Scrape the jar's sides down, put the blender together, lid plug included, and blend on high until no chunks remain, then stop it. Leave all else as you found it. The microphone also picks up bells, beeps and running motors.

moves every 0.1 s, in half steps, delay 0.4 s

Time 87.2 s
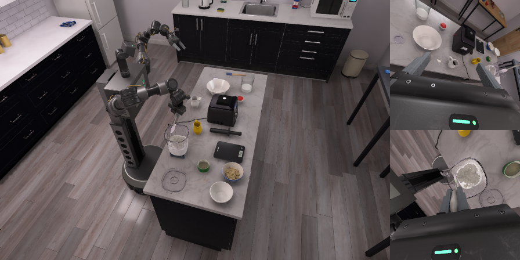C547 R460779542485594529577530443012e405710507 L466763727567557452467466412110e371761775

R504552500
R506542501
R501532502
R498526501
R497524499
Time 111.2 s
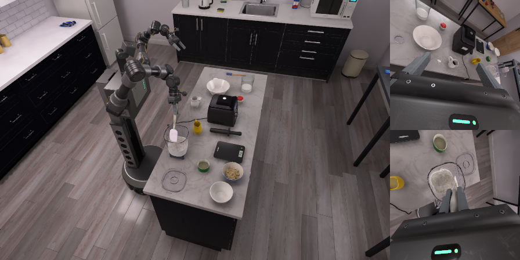C547 R458781542503589454462459417012e407695543 L466763727567557452467466412110e371761775

R471514447505508497500
R479532459
R493544481500500500500e511514479
R502550499
R504550502
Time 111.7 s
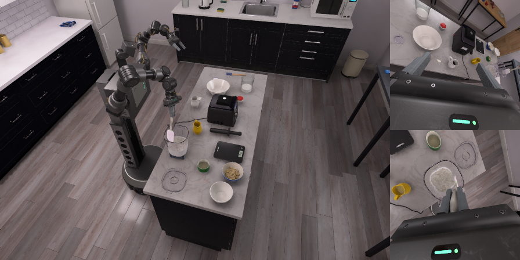C547 R453780534501593463446470421012e400695529 L466763727567557452467466412110e371761775

R502542503
R500534500497500502500
R499528498
R499526498
R499526498
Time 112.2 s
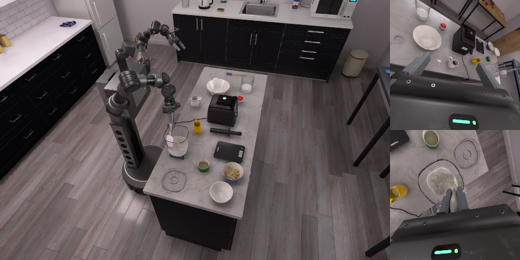C547 R452791533502593464446471421012e405699524 L466763727567557452467466412110e371761775

R500528500
R500530500
R499530498
R499532498
R499536498
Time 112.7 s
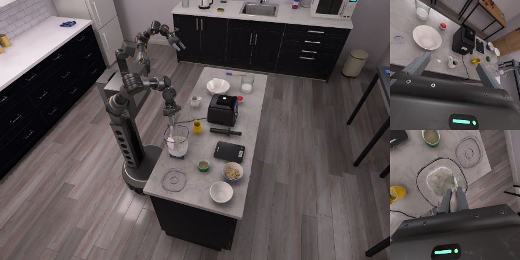C547 R453797533502593464446471421012e408702524 L466762727567557452467466412110e371761775

R500538500e525516510
R500534504
R512504526
R519468545
R518430540
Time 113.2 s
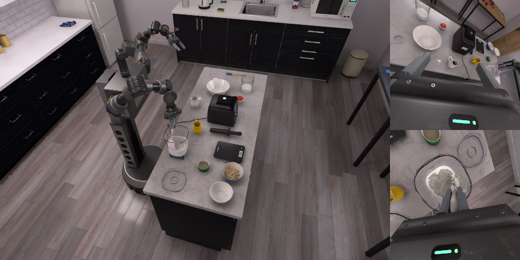C547 R453804533502593464446471421012e412706523 L466762727567557452467466412110e371761775

R507408522
R497404502e446452515
R492412491e447456514
R493424485e454464513
R494438487
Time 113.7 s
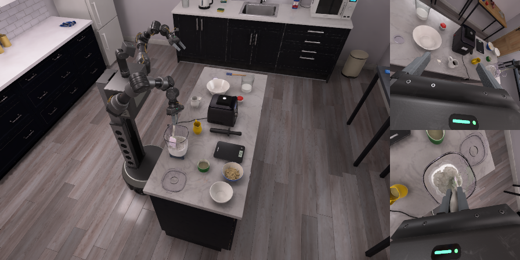C547 R456798540501593463446469422012e415704530 L466763727567557452467466412110e371761775

R498462494
R499484498
hold
hold
hold
